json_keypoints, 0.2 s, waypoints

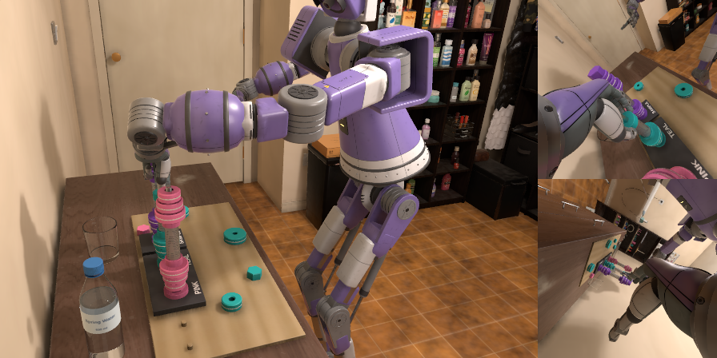R 329 -353 204, 94 30 -15, -30 95 0, 96, tips 15 -12 123, 21 106 124, 4 106 125, -13 107 122. L 580 193 212, 0 1 -100, 11 99 1, 29, tips 13 -24 124, 24 -67 125, 6 -69 125, -10 -43 56. Base. Camera 666 1133 677, -30 -85 -42, -95 32 3
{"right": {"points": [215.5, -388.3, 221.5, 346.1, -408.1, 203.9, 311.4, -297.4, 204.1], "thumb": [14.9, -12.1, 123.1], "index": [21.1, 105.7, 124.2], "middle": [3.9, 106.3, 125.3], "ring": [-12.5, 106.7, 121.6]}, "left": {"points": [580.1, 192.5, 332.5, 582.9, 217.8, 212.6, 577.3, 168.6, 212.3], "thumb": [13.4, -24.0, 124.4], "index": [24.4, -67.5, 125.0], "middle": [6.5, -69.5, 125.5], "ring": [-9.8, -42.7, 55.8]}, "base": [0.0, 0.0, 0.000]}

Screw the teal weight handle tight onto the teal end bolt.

{"right": {"points": [215.3, -387.9, 221.6, 345.9, -407.7, 204.0, 311.2, -297.0, 204.2], "thumb": [14.9, -12.0, 123.1], "ring": [-12.6, 106.7, 121.6]}, "left": {"points": [579.9, 193.3, 331.9, 574.2, 218.7, 212.1, 585.3, 169.2, 211.8], "thumb": [14.6, -23.0, 124.4], "index": [24.3, -68.9, 124.9], "middle": [6.4, -70.5, 125.5], "ring": [-9.8, -42.8, 55.7]}}
